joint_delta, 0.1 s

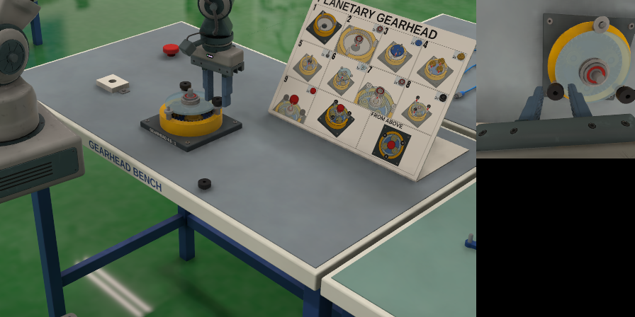R joints -19 38 -38 114 37 40 122, 513 -92 84, 1 0 -100, -26 97 0, 38. Torso joints 574. Base. Camera -394 -1373 843, 52 69 -50, 80 -60 1

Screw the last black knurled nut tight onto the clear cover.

R506460499521461504435500 B500500500
